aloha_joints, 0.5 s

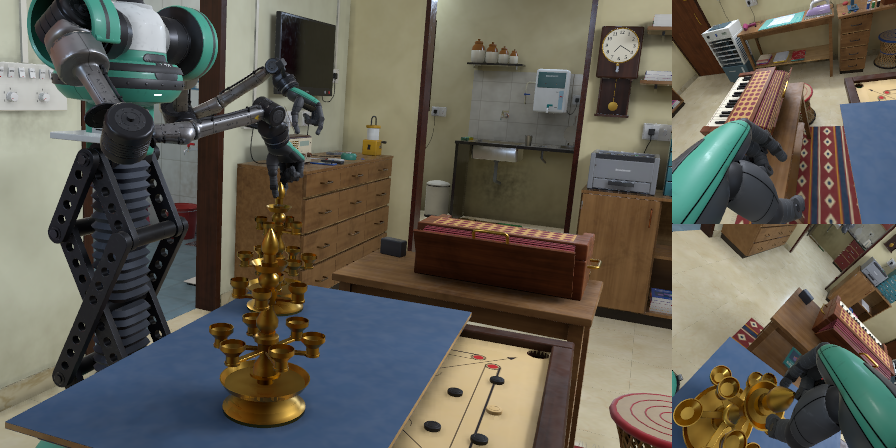R joints 41 17 -60 97 61 -71 -31, 369 96 331, 3 -1 -100, -3 100 -1, 20, tips 15 22 124, 15 71 125, 6 43 74, -10 40 66, -21 39 59. L joints -33 28 62 132 67 -83 17, 279 461 461, 16 -33 -93, -91 -42 -1, 28, tips 15 -17 124, 15 -76 126, 7 -43 74, -10 -40 66, -22 -39 60. Torso joints 435. Base. Camera 1073 -1378 581, -34 92 -20, 93 36 6
[-0.584, 0.494, 1.080, 2.303, 1.165, -1.453, 0.298, 0.29, 0.015, -0.017, 0.124, 0.015, -0.076, 0.126, 0.007, -0.043, 0.074, -0.010, -0.040, 0.066, -0.022, -0.039, 0.060, 0.722, 0.296, -1.051, 1.693, 1.070, -1.235, -0.544, 0.21, 0.015, 0.022, 0.124, 0.015, 0.071, 0.125, 0.006, 0.043, 0.074, -0.010, 0.040, 0.066, -0.021, 0.039, 0.059, 0.435, 0.000, 0.000, 0.000]

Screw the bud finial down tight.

[-0.585, 0.494, 1.081, 2.303, 1.166, -1.453, 0.298, 0.30, 0.015, -0.017, 0.124, 0.015, -0.076, 0.125, 0.007, -0.044, 0.073, -0.010, -0.040, 0.066, -0.021, -0.039, 0.059, 0.979, 0.016, -1.155, 1.143, 1.495, -1.674, -1.637, 0.20, 0.015, 0.022, 0.124, 0.015, 0.071, 0.125, 0.006, 0.043, 0.074, -0.010, 0.040, 0.066, -0.021, 0.039, 0.059, 0.435, 0.000, 0.000, 0.000]
